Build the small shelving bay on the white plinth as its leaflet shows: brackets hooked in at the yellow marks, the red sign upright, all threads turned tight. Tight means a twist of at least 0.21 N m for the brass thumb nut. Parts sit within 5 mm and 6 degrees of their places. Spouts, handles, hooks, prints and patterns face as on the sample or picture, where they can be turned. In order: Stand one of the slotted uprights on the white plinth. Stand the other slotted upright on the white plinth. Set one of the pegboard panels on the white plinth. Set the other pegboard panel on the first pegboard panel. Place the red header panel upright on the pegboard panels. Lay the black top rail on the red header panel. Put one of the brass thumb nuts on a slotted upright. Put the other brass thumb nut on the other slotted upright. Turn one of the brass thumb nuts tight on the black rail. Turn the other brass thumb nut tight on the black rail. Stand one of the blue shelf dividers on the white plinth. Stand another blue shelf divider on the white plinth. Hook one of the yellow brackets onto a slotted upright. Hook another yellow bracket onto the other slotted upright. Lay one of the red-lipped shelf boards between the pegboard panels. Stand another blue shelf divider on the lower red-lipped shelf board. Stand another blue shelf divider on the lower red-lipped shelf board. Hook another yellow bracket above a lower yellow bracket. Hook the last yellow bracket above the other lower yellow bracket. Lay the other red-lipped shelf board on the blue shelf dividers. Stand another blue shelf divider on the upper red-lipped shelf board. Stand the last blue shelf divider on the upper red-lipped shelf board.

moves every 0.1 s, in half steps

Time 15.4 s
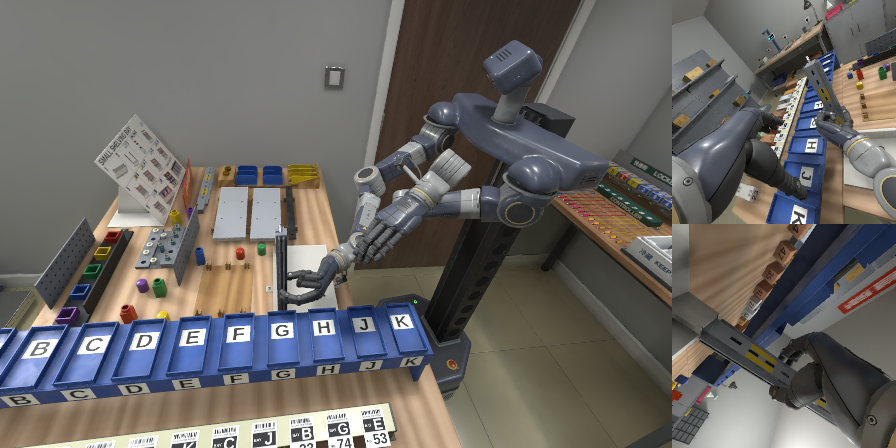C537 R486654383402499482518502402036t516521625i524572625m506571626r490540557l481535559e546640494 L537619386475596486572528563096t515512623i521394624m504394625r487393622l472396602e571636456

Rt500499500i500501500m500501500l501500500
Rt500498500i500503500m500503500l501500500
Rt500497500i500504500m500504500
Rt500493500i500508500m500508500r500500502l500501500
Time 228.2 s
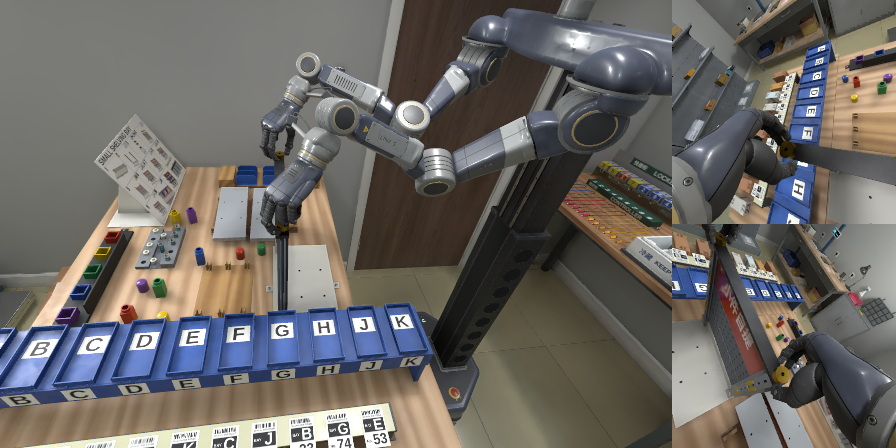C537 R473604462500600501438500421032t514523625i524571625m506570625r490540566l478539560e558573459 L485604383500600501562500579032t515477624i524430626m506430625r490459566l479461559e571588423

R504498500500398500500e425458572 L502498502500398498500
R504498500500400498500 L502498500500398500500
R504498500500412498500 L502498498498412500500
R506498503500430500500 L504496498498430500500
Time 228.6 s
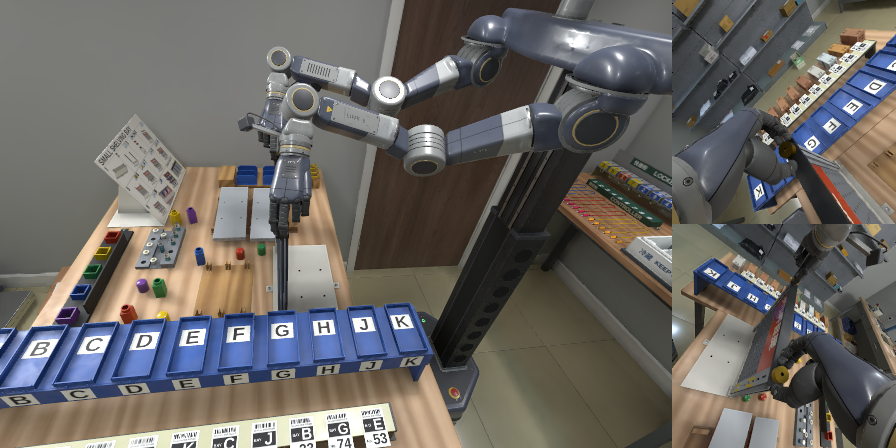C537 R472604462500600501503501400032t514523625i524571625m506570625r490540566l478539560e543564475 L485604383500600500497500600032t515477624i524430626m506430625r490459566l479461559e562575423

R506498501498458500500 L506496499500458500500
R506498499498484500500 L506496499500484500500
hold
hold
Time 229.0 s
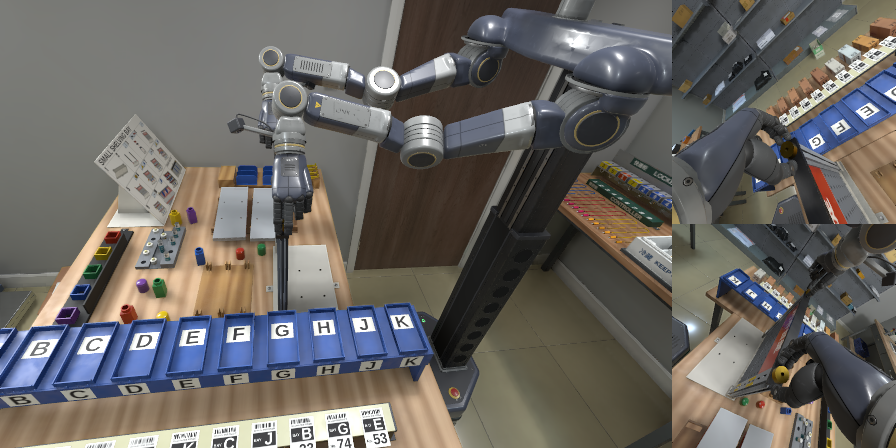C537 R472604462500600500516500401032t514523625i524571625m506570625r490540566l478539560e540559480 L485604383500600500484500599032t515477624i524430626m506430625r490459566l479461559e558569420

R506498501
hold
L502502498
L500502498
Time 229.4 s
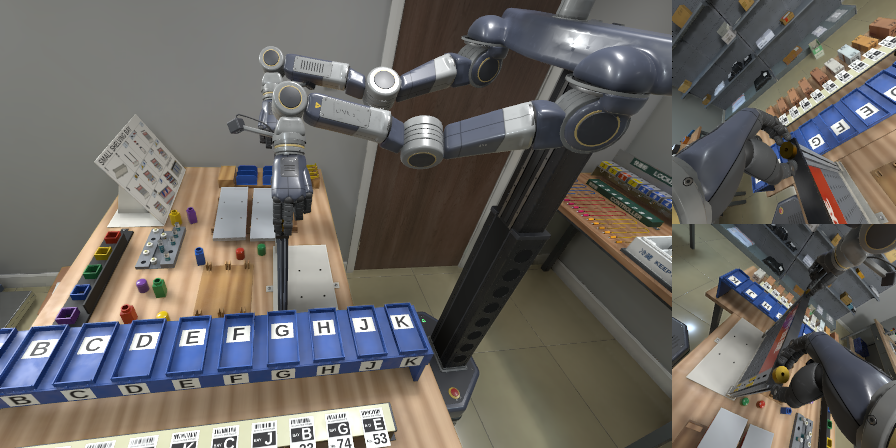C537 R472604462500600500516500401032t514523625i524571625m506570625r490540566l478539560e540559480 L485604383500600500484500599032t515477624i524430626m506430625r490459566l479461559e558569420

L500502498
hold
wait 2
Rt501506499i500496500m500495500 Lt500495500i500507500m500505500
hold
